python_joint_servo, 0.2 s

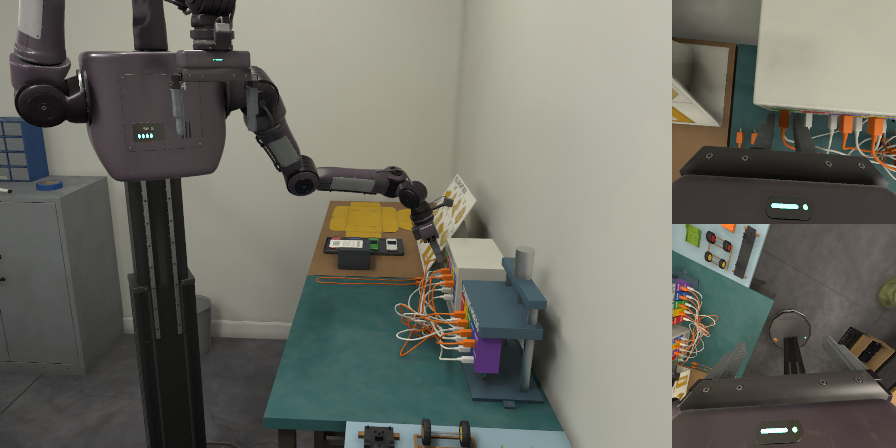R joints 161 -5 -136 92 -27 69 -162, 442 37 591, 0 0 -100, 0 -100 0, 110. L joints -23 28 79 62 -51 -44 35, 114 781 126, 22 36 -91, 86 -51 0, 26. Torso joints 921. Base. Camera 1366 -211 706, -85 44 -29, 45 89 0
right.servo_j([2.817, -0.086, -2.382, 1.602, -0.467, 1.208, -2.833])
right.gripper.move(0.110)
left.servo_j([-0.397, 0.497, 1.379, 1.074, -0.882, -0.775, 0.610])
left.gripper.move(0.026)
torso.move(0.921)
base.move(0.000, 0.000, 0.000)

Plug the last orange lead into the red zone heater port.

right.servo_j([2.819, -0.082, -2.382, 1.607, -0.467, 1.206, -2.834])
left.servo_j([-0.417, 0.446, 1.424, 1.177, -0.953, -0.811, 0.659])
